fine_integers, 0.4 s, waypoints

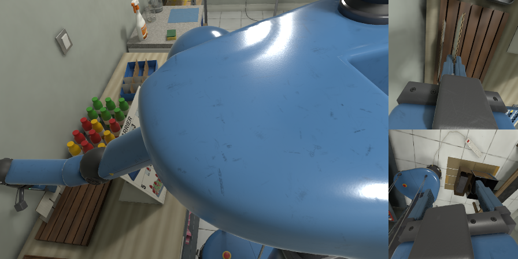R 320 -495 929, 0 0 -100, 0 -100 0, 94. L 337 771 938, 23 -10 -97, -38 -93 0, 7. Base. Camera -242 303 1761, 64 -11 -76, -25 -96 -7
32037,-49460,92884,31413,3,-23,9400,33703,77109,93758,30090,-5902,3788,654,0,0,0

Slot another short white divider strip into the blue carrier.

32080,-49462,92955,31407,3,-18,9400,42961,68708,100742,31016,-918,4325,27,-9,4,1
